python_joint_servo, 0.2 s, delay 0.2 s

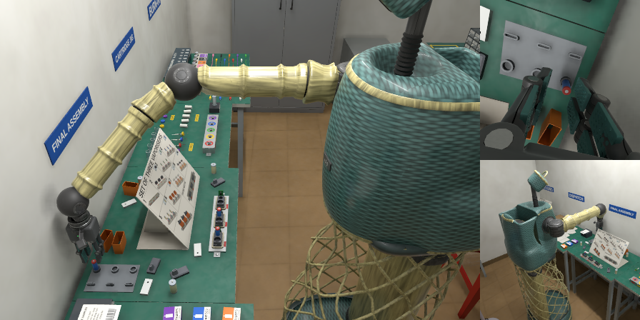R joints 94 9 46 59 -60 -57 -44, 923 -43 115, -2 0 -100, 99 -12 -2, 34. Torso joints 815. Base. Camera 536 809 1104, -9 -79 -60, -99 11 0
arm.servo_j([1.644, 0.162, 0.807, 1.033, -1.042, -1.000, -0.770])
arm.gripper.move(0.034)
torso.move(0.815)
base.move(0.000, 0.000, 0.000)

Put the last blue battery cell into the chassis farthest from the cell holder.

arm.servo_j([1.587, 0.134, 0.801, 0.935, -1.035, -0.993, -0.818])
